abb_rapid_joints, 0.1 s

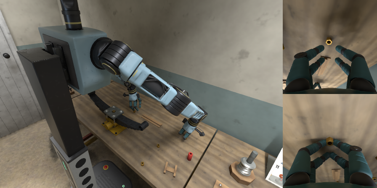R joints 35 47 -64 48 -88 55 -9, 444 -406 20, 1 25 -97, -100 7 0, 11, tips 18 -14 130, 19 14 131, -19 6 127, -19 -6 127. L joints 62 14 -113 74 -113 42 90, 422 -4 50, 7 -24 -97, 95 30 0, 27, tips 18 22 131, 19 -22 131, -19 -22 131, -19 22 131. Torso joints 891. Base. Camera -245 -627 740, 64 56 -52, 66 -75 2
T_ROB_R: MoveAbsJ [35.4,47.1,-64.3,47.6,-88.0,55.2,-9.1], vmax, fine, tool0;
T_ROB_R: g_MoveTo 11.4;
T_ROB_R: Set_thumb [18.1,-14.0,130.0];
T_ROB_R: Set_index [18.6,13.6,130.7];
T_ROB_R: Set_middle [-18.6,5.6,127.4];
T_ROB_R: Set_ring [-18.6,-5.8,127.4];
T_ROB_L: MoveAbsJ [61.9,14.1,-112.8,74.2,-112.5,41.7,90.1], vmax, fine, tool0;
T_ROB_L: g_MoveTo 27.0;
T_ROB_L: Set_thumb [18.2,21.6,131.0];
T_ROB_L: Set_index [18.6,-21.6,131.3];
T_ROB_L: Set_middle [-18.6,-21.7,131.3];
T_ROB_L: Set_ring [-18.6,21.9,130.7];
Set_torso [891.1];
Set_base [0.0,0.0,0.0];

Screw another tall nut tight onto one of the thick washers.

T_ROB_R: MoveAbsJ [35.1,48.5,-64.5,50.3,-88.5,54.8,-7.8], vmax, fine, tool0;
T_ROB_R: g_MoveTo 0.0;
T_ROB_R: Set_thumb [18.1,-2.6,125.8];
T_ROB_R: Set_index [18.6,-5.2,121.8];
T_ROB_R: Set_middle [-18.6,-3.0,123.0];
T_ROB_R: Set_ring [-18.6,2.8,122.9];
T_ROB_L: g_MoveTo 27.1;
T_ROB_L: Set_middle [-18.6,-21.5,131.2];
T_ROB_L: Set_ring [-18.6,21.7,130.7];
Set_base [0.1,0.1,0.0];
